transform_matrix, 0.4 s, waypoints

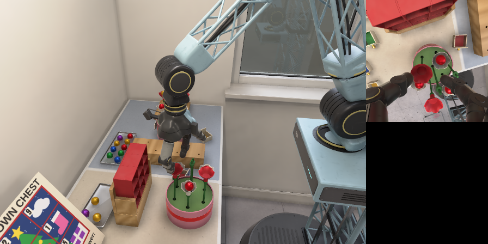R 587 206 245, -1 -3 -100, -33 -94 3, 51, tips 0 -38 176, 30 124 157, 0 36 178, -30 122 159. Base. Camera 473 820 786, 13 -83 -54, -99 -16 0
matrix: 0.943 -0.333 -0.010 0.587 -0.333 -0.942 -0.030 0.206 0.001 0.031 -1.000 0.245; gripper: 0.051; thumb: 0.000 -0.038 0.176; index: 0.030 0.124 0.157; middle: 0.000 0.036 0.178; ring: -0.030 0.122 0.159
base: 0.000 0.000 0.000

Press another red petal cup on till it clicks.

matrix: 0.943 -0.334 -0.004 0.577 -0.334 -0.942 -0.013 0.179 0.000 0.013 -1.000 0.230; gripper: 0.052; ring: -0.030 0.126 0.156
